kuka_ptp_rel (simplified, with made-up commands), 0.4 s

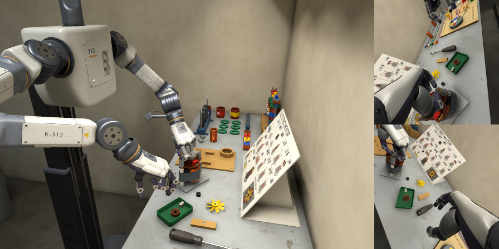R joints 40 82 -63 123 60 -41 19, 440 -304 195, -2 -2 -100, 87 50 -3, 54, tips 15 12 124, 24 82 126, 6 81 126, -10 40 66, -21 39 59. L joints 36 27 -66 113 28 -68 22, 440 -14 133, 5 4 -100, -64 77 0, 4, tips 17 -33 106, 18 -61 108, 6 -43 73, -10 -40 65, -22 -39 59. Torso joints 905. Base. Camera 668 -846 644, -22 89 -39, 97 24 -1

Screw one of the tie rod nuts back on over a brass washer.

R: PTP_REL {A1 0.02, A2 -0.07, A3 0.01, A4 0.03, A5 -0.08, A6 -0.10, A7 0.08}
R: GRIP(54.1)
L: PTP_REL {A1 -8.52, A2 -14.36, A3 3.20, A4 -2.94, A5 -29.02, A6 -27.76, A7 32.78}
L: GRIP(0.0)
L: SET_thumb({thumb_x 0.5, thumb_y -5.7, thumb_z 0.1})
L: SET_index({index_x 0.1, index_y 4.8, index_z 0.1})
